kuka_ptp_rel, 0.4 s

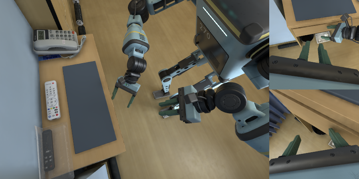R joints 96 10 -91 83 -141 48 42, 574 100 67, 46 46 -76, 70 -71 -1, 82. L joints 114 76 -82 141 -120 62 47, 467 245 267, 59 -27 -76, -42 -91 0, 25. Torso joints 326. Base. Camera 677 340 721, -26 -39 -88, -94 32 14

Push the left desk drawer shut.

R: PTP_REL {A1 0.36, A2 -0.48, A3 0.15, A4 -2.18, A5 1.56, A6 -1.13, A7 -1.76}
R: GRIP(82.3)
L: PTP_REL {A1 -0.03, A2 -0.04, A3 -0.03, A4 -0.14, A5 0.03, A6 -0.06, A7 -0.08}
